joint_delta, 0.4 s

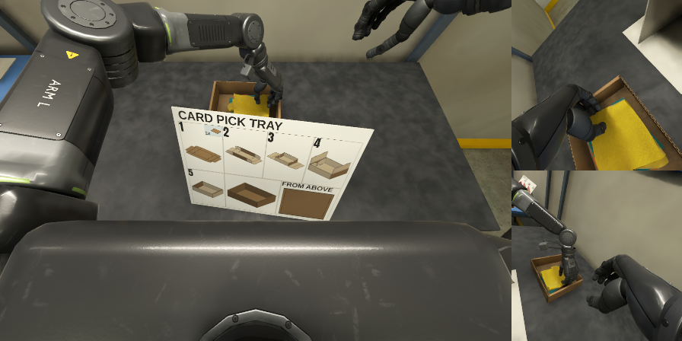R joints 115 76 -98 117 106 -47 14, 440 -223 333, 9 35 -93, 83 49 26, 30, tips 15 24 124, 21 69 125, 4 69 125, -13 70 121, -28 72 109. L joints 93 6 -114 60 124 -54 -51, 523 -30 81, 1 24 -97, 5 97 24, 23, tips 15 -28 124, 21 -66 125, 4 -66 125, -12 -67 122, -28 -68 110. Torso joints 327. Base. Head 0 66. Camera 61 -2 574, 39 0 -92, 0 -100 0

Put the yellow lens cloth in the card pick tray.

R498500499501498502501500t500500500i500499500m500500500r500500500l500500500 L535521518529523487503499t500500500i500501500m500500500r500500500l501500500 T501 B500500500
